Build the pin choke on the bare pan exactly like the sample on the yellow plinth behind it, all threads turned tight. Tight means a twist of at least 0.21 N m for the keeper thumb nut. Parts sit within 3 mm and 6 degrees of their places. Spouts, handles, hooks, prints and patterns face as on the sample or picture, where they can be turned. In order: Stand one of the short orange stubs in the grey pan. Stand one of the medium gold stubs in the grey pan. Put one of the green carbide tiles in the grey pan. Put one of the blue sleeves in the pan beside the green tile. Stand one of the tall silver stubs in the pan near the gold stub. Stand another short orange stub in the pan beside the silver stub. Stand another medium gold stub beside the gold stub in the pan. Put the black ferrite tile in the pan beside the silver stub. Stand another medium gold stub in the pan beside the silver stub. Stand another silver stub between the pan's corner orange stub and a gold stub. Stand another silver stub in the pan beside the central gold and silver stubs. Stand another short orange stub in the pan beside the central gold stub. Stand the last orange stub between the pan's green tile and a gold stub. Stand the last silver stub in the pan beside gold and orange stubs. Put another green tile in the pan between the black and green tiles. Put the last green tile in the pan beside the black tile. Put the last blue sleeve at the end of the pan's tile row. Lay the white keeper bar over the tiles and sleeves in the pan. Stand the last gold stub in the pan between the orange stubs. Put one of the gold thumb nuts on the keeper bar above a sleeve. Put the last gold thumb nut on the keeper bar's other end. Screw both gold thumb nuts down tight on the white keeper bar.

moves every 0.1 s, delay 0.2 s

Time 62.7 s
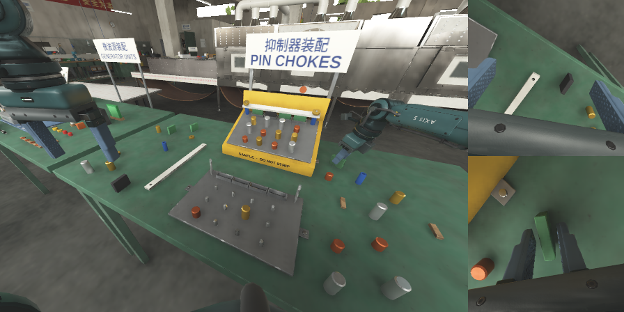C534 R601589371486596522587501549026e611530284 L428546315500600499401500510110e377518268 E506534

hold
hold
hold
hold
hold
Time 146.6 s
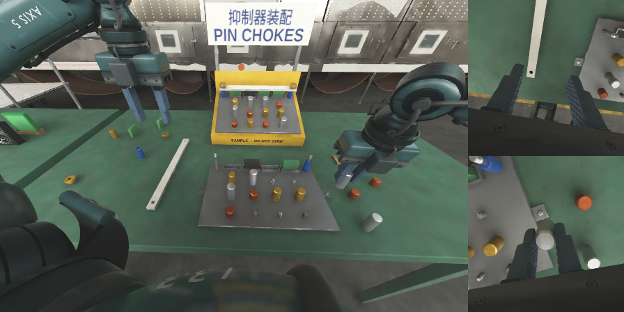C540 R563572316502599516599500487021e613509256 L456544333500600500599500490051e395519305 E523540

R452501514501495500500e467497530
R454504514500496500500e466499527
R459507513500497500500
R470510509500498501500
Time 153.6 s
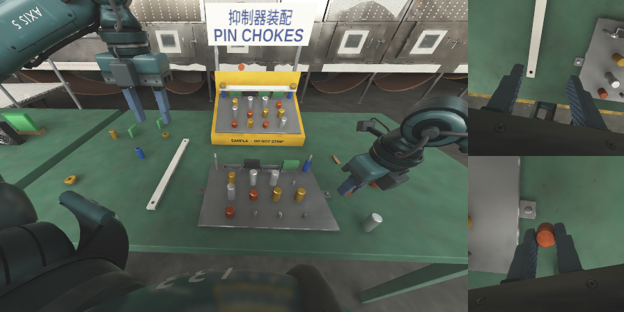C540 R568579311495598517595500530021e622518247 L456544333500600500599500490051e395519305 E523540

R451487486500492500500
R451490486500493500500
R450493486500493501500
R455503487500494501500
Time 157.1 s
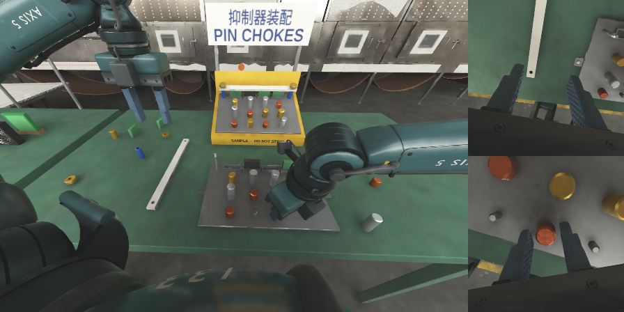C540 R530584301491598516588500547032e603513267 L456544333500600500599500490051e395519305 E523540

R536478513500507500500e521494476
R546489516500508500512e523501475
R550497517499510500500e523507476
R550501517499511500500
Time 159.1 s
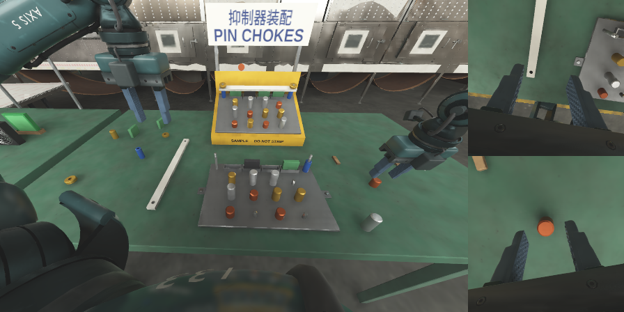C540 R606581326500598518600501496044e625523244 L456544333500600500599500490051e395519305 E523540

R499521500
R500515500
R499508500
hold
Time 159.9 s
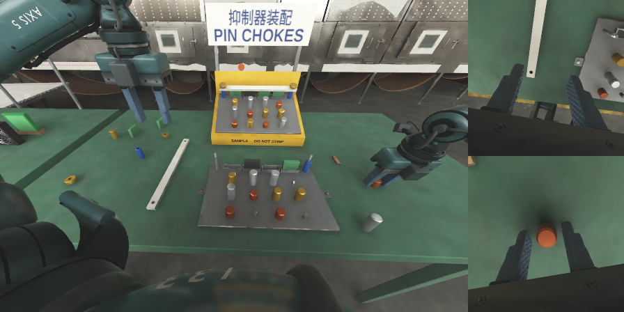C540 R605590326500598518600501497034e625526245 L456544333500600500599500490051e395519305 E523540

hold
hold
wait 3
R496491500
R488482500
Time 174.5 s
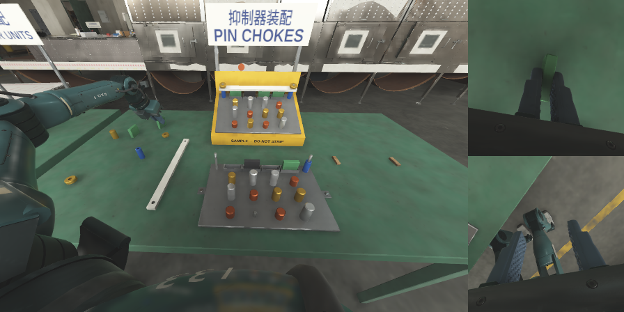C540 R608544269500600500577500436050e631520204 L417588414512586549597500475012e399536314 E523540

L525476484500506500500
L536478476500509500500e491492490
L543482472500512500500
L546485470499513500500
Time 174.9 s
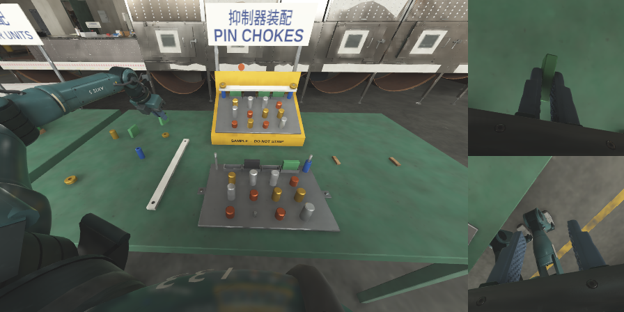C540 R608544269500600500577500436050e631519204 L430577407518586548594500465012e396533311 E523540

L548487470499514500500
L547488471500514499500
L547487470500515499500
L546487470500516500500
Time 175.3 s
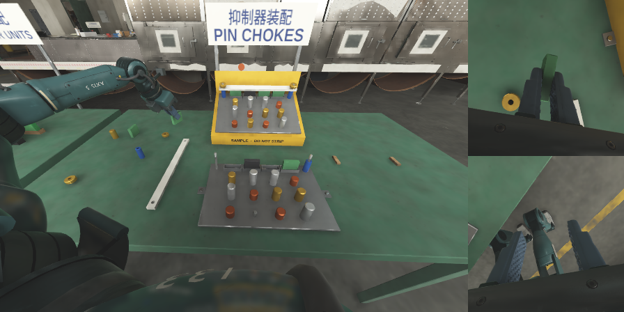C540 R608544269500600500577500436050e631519204 L448572395526586543586500448012e394532309 E523540

L548487469499516500500e506492505
L547487469499516500500e508488506
L547487469500517500500
L547488470500517500500
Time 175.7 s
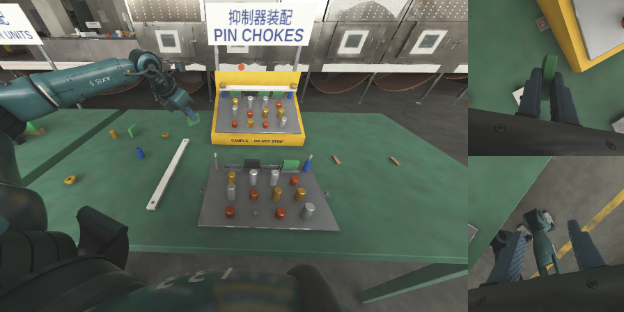C540 R608544269500600500577500436050e631519204 L469567382536586536571500429012e397529311 E523540

L547488470500516500500
L547487469500516500500
L546487469499517500500
L546487469499517500500e523486513
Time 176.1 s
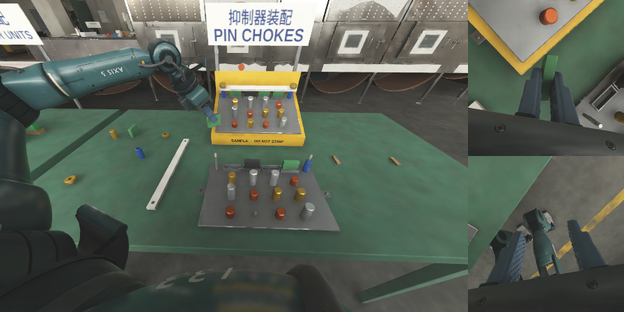C540 R608544269500600500577500436050e631519204 L492560367544586525548501412012e403525316 E523540

L545487470500515499500e525485512
L545487469500515499500e526487512
L546492469500515500500e530489513
L545500470500515500500e532492513
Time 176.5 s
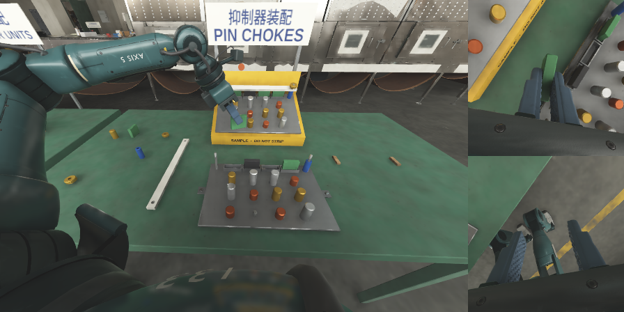C540 R608544269500600500577500436050e631519204 L510555355548586514529500404012e415519321 E523540

L538517475500514500500
L530534480500513499500
L520546486499511499500
L510548492500510500500
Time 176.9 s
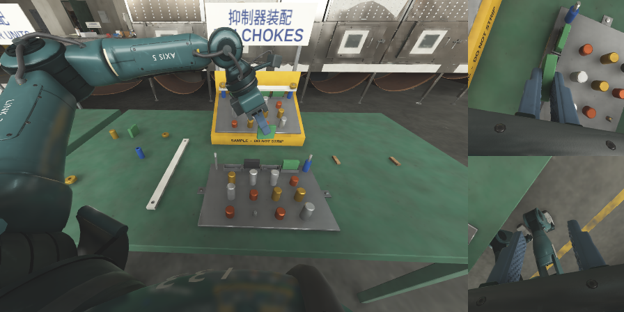C540 R608544269500600500577500436050e631519204 L527562344550586504507500400012e427519327 E523540

L504540496500507500500
L501528499
L500514500500501500500
hold
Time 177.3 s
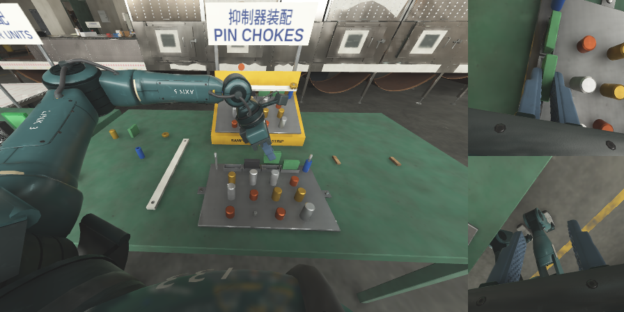C540 R608544269500600500577500436050e631519204 L530579341550586498497500400012e429527330 E523540

hold
hold
hold
Le499495499
L501502500
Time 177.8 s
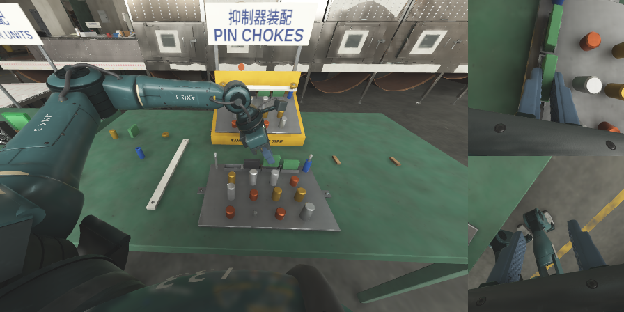C540 R608544269500600500577500436050e631519204 L530580341550586498496500400012e430527330 E523540

L502504500
L501505501
L500505500
L500505500
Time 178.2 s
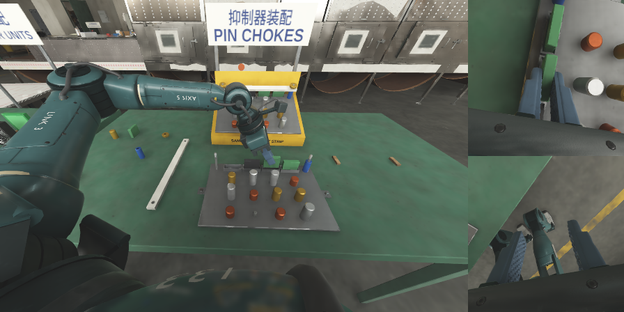C540 R608544269500600500577500436050e631519204 L531582341550587498497500400012e430527330 E523540

L500505500
L500506500
L500506500
L500504500
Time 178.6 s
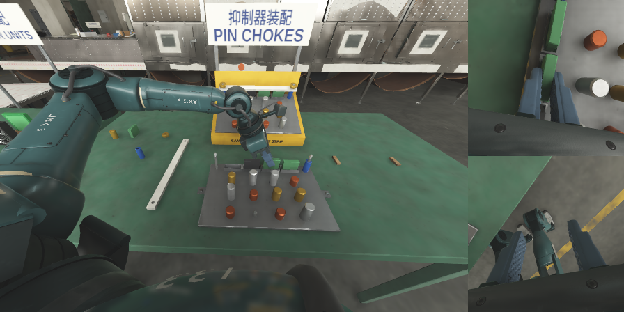C540 R608544269500600500577500436050e631519204 L531584341550587498497500400012e430528330 E523540

L500502500
hold
hold
L500502500500500500511
hold
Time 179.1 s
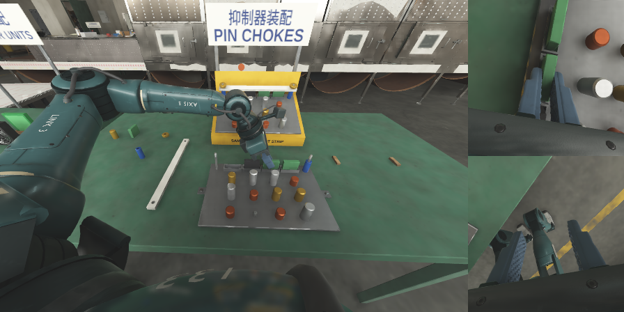C540 R608544269500600500577500436050e631520204 L531585341551586498497500400012e430529331 E523540

hold
hold
L500496500
L500485500
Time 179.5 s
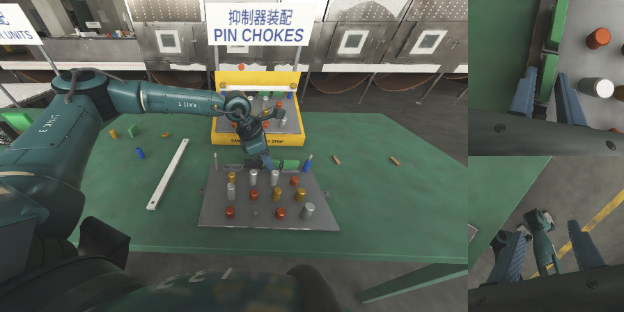C540 R608544269500600500577500436050e631519204 L531586341551586498496500400023e430529331 E523540

L495476502500499500500
L479475509500495501500
L464480515500491502500
L455488519500488502500
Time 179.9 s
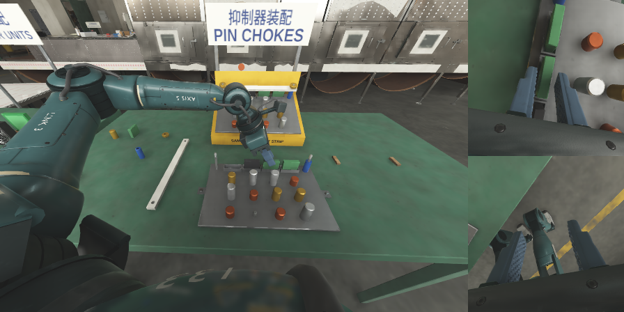C540 R608544269500600500577500436050e631519204 L529579342550586499498500400023e426526329 E523540

L451495522500486503512
L449499522499485503500e466502481
L448500522499484503500e467501479
L449500522499483503500
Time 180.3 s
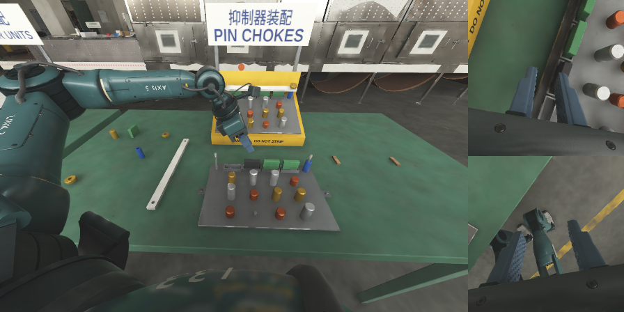C540 R608544269500600500577500436050e631520204 L508574351547588508517500402031e410526321 E523540

L449500522499483503500
L448500522499482503500
L448499522499481504500
L449499522498481504500
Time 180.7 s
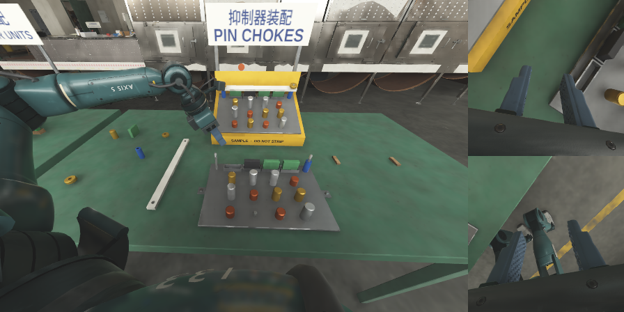C540 R608544269500600500577500436050e631519204 L485574360540590518542499409035e398529312 E523540

L449500522498481503500
L448500521498481503500
L448499521498481503500
L449499521498481503500
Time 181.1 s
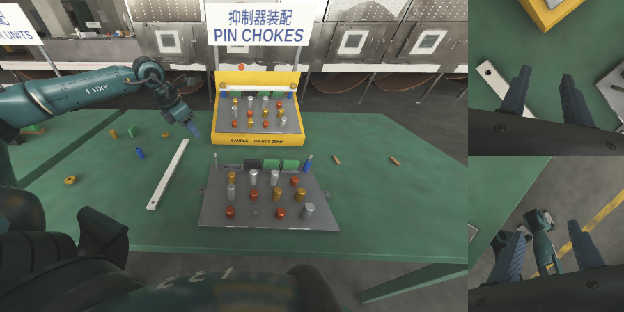C540 R608544269500600500577500436050e631519204 L462574370529592525567499425035e391533305 E523540

L449500521498481502500
L448500521498482502500e496499494
L449499520497482502500
L450499520497483502500
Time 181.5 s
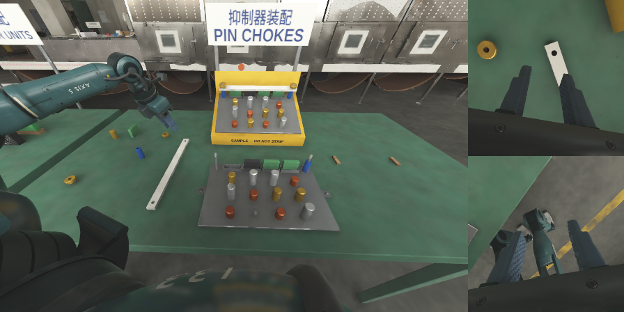C540 R608544269500600500577500436050e631519204 L439574379518594529585499448035e388534302 E523540

L448500520497483501500
L448500520498484501500
L450500520498485501500
L452502520498486501500
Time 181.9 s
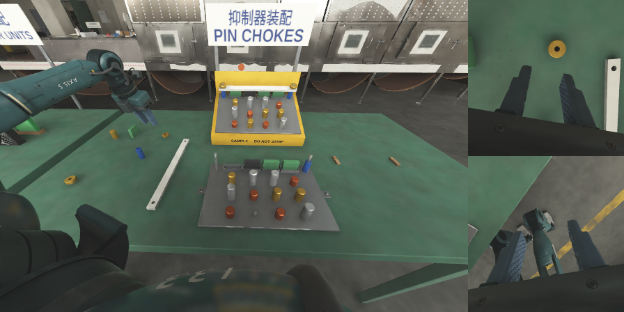C540 R608544269500600500577500436050e631520204 L416574388509596527596499472035e389534303 E523540

L458506517498489501500
L470510513499493501500
L485512508
L494508503
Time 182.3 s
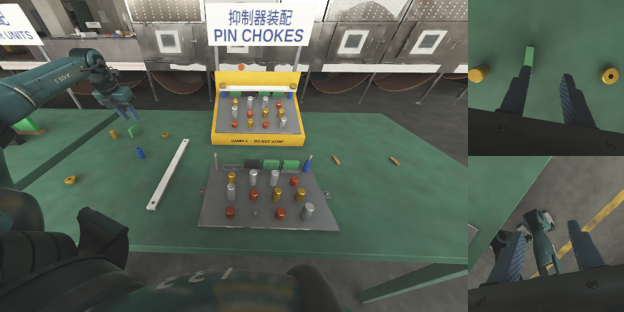C540 R608544269500600500577500436050e631520204 L396576395503597525600499491035e393533308 E523540

L499502501
hold
hold
hold
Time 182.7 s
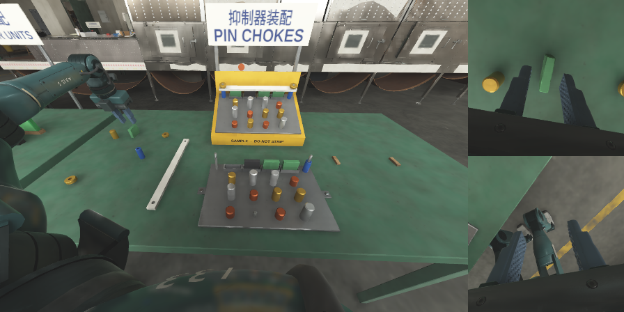C540 R608544269500600500577500436050e631520204 L393578396502597525600500492035e394533308 E523540

L501507499501499500492
L502514498
L501518498500499499500
L500518500
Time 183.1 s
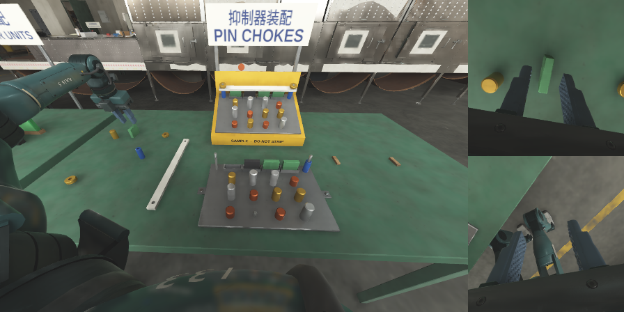C540 R608544269500600500577500436050e631520204 L394580396502596526600500492026e392534307 E523540

L500515500e500499500
L501510500
L501504500
hold
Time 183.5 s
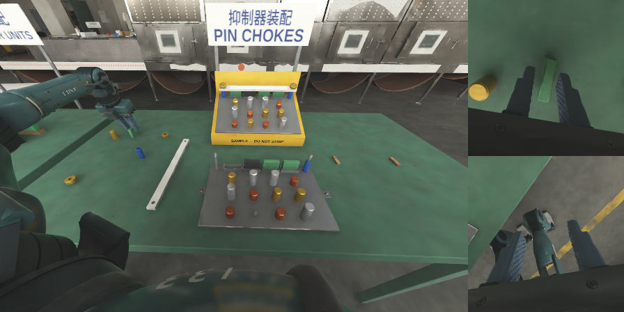C540 R608544269500600500577500436050e631520204 L394587396503596526600499493027e392535307 E523540

hold
L500500500500500500474
hold
hold
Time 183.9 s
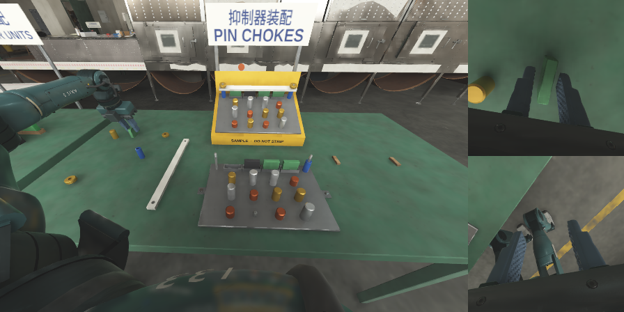C540 R608544269500600500577500436050e631519204 L394588396503596526600499493026e392535307 E523540

hold
hold
hold
L505490498500501500500
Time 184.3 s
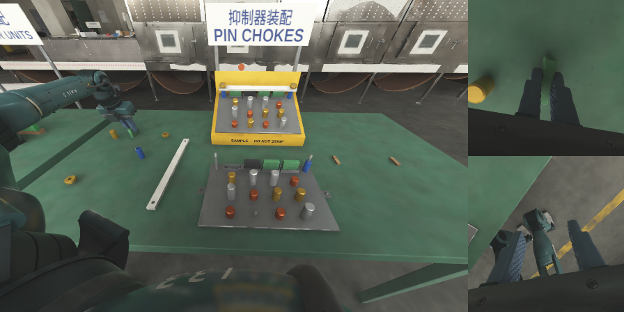C540 R608544269500600500577500436050e631519204 L394588396503596526600499493011e392535307 E523540

L512479494500503501500
L526475486500508501500
L539478480500512500500
L546481477500514500500
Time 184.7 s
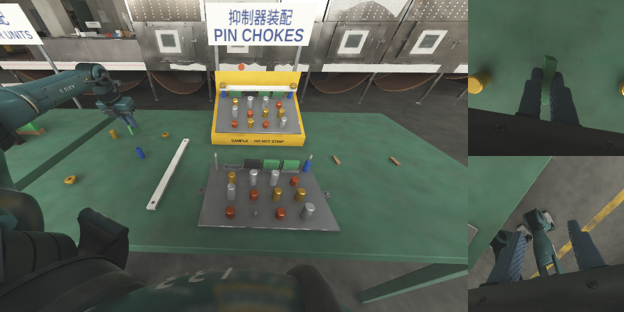C540 R608544269500600500577500436050e631519204 L400581393503596526599500487011e390534305 E523540

L548484475500516500500
L550485474500518500500
L549485475499519500500
L549486475499519500500
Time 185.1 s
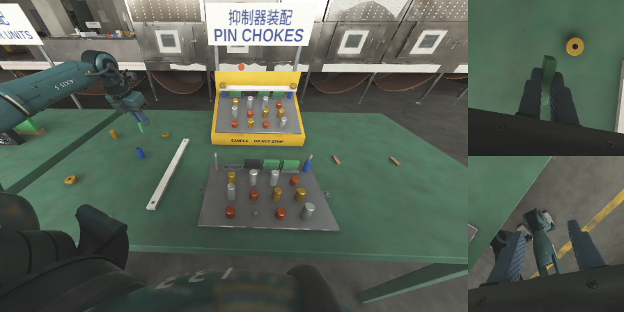C540 R608544269500600500577500436050e631519204 L421573383509596526593501464011e388535301 E523540

L549486476499519499500
L547486476500519499500e505491505
L547487476500520500500
L546487477500519500500
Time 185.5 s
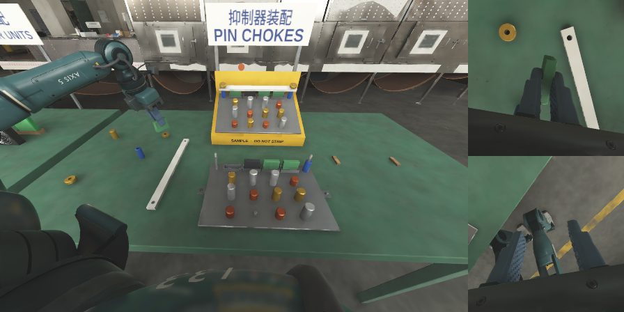C540 R608544269500600500577500436050e631519204 L443567372516596521579500438011e390532303 E523540

L546487477499519500500
L545487476499519500500
L546487476500519500500
L547486475500520500500e519482514
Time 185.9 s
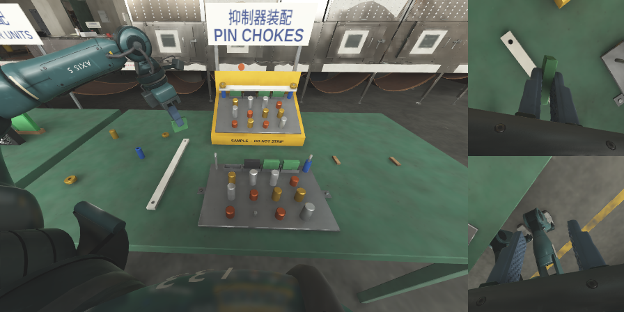C540 R608544269500600500577500436050e631519204 L463561362521596516558500418011e395527308 E523540

L547486475500520500500
L548490475500519500500
L547498475499518500500
L542515478499517500500
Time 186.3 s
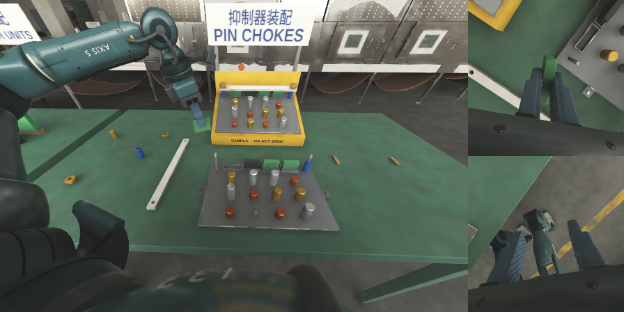C540 R608544269500600500577500436050e631519204 L487555349525597508527501404011e405520316 E523540

L534532483500516499500
L522544489500515499500e510511510
L511548494500513499500e505514507
L504541497500509500500e502514505
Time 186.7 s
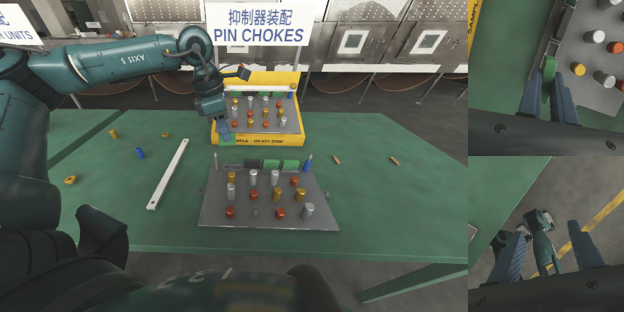C540 R608544269500600500577500436050e631519204 L500570343526597501504501400011e414521322 E523540

L501529499500504500500e500511503
L500515499e500505501
hold
L500499500500500500500
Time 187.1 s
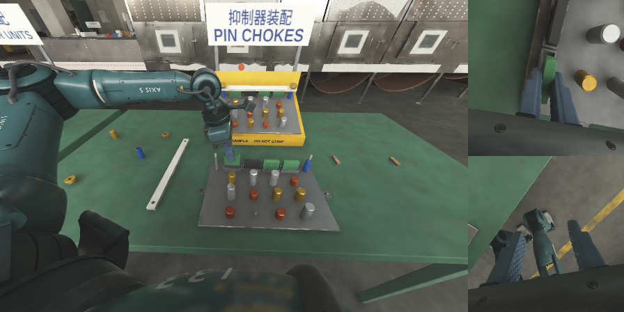C540 R608544269500600500577500436050e631519204 L500581342526597500498501400011e414526323 E523540

hold
L500500501
L501502501
L502503500
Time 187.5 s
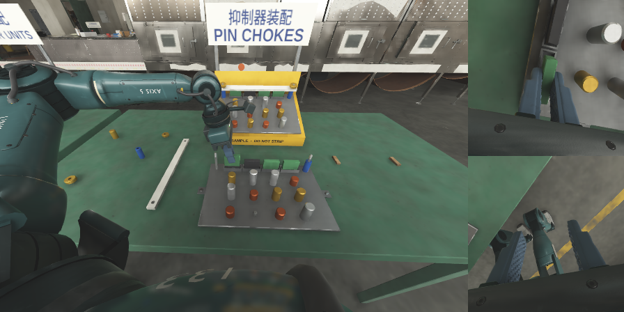C540 R608544269500600500577500436050e631519204 L500581342526597500497501400011e414526323 E523540

L501504500
L500505500
L500506500
L500505500
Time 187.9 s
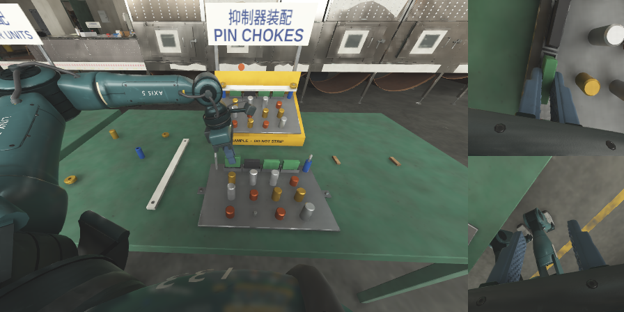C540 R608544269500600500577500436050e631519204 L501583342526597500497500400011e415526324 E523540

L500505500
L500506500
L500504500
hold
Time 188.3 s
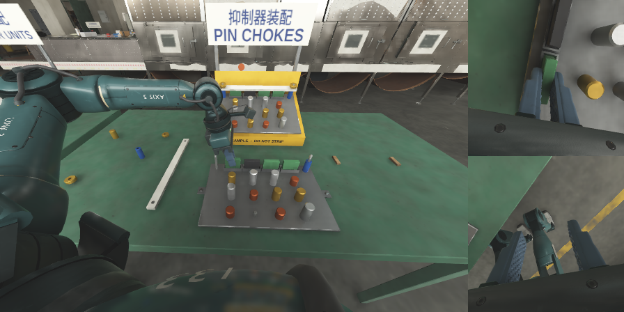C540 R608544269500600500577500436050e631519204 L501585342526597500498501400011e415527324 E523540

hold
L500501500500500500511
hold
hold
hold
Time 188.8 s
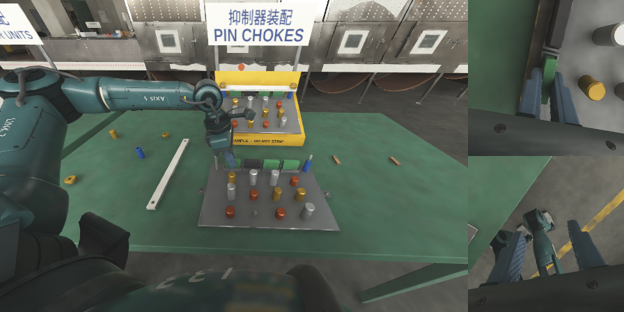C540 R608544269500600500577500436050e631519204 L501585342526597500497501400016e415527324 E523540

L500497500
L500486500
L497474501500499500500
L487464503500496501500
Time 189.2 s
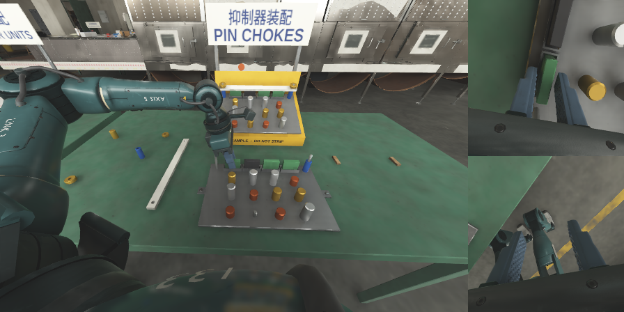C540 R608544269500600500577500436050e631519204 L501584342526597500497500400022e415527324 E523540

L475463505500492503500
L460474509500489504500
L449489511500487505518e470502479
L445498512499485505500e469506477
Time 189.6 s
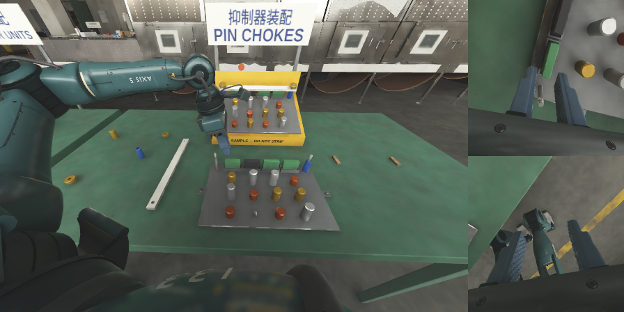C540 R608544269500600500577500436050e631519204 L490569345523597503509501400022e408524319 E523540

L444503512499484506500
L444505512498483506500
L444505511498483506500
L445505511498483506500
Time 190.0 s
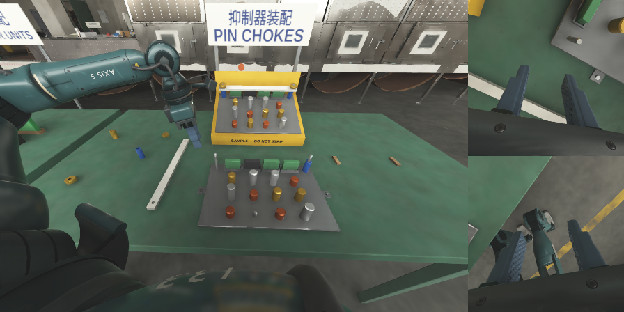C540 R608544269500600500577500436050e631520204 L469569349515599505529501404040e395528309 E523540

L445505512498483505500
L445505511497484505500
L445505511497486505500
L447507510497487504500
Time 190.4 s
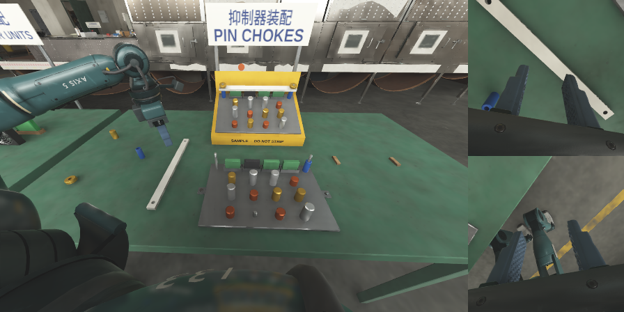C540 R608544269500600500577500436050e631520204 L441572354505600503555500417040e387534300 E523540

L453509509498489503500
L466513507499493503500
L482514504
L493508502500499501500
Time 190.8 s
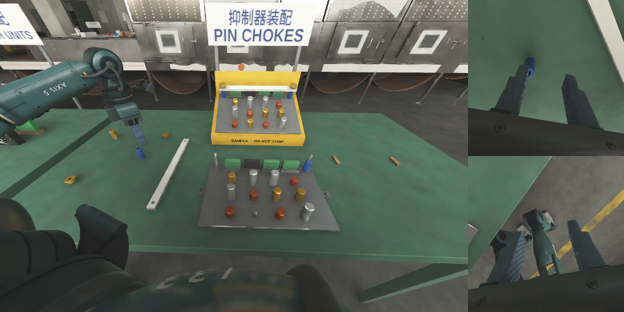C540 R608544269500600500577500436050e631520204 L422575358501600501567500426040e384538295 E523540

hold
L500500500500500500500
hold
L501502500500500500492
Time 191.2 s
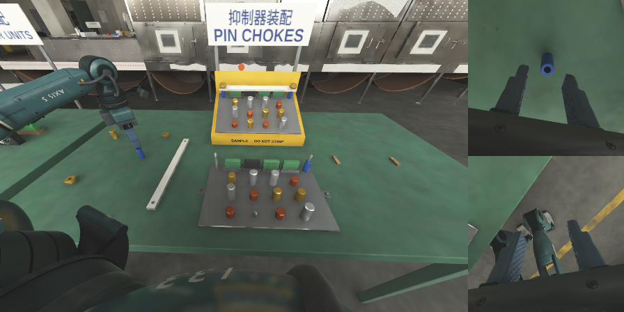C540 R608544269500600500577500436050e631520204 L418578358500600500569500427040e383539295 E523540

L501509500499500499500
L501515500
L501518500
L501517500
L500514500
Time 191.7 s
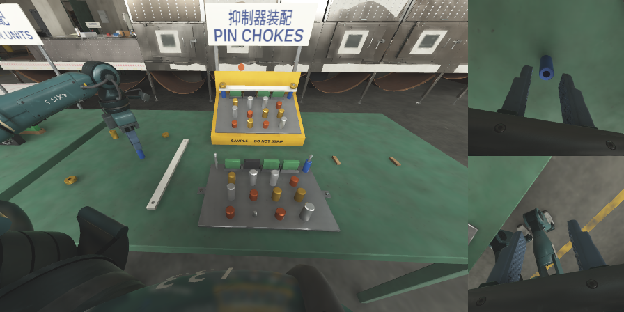C540 R608544269500600500577500436050e631519204 L419583358501600499569499427032e383539294 E523540

L500510500
hold
hold
L500500500500500500468
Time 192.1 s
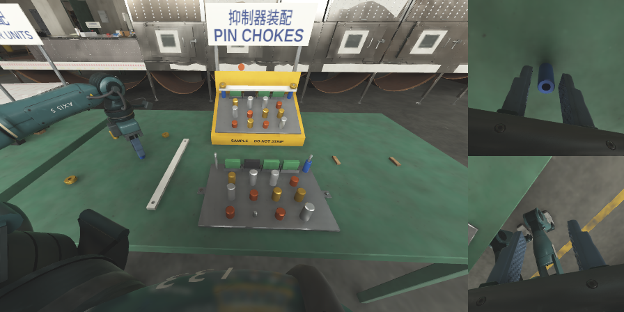C540 R608544269500600500577500436050e631519204 L419588358500600499569499427032e383540294 E523540

hold
hold
hold
hold
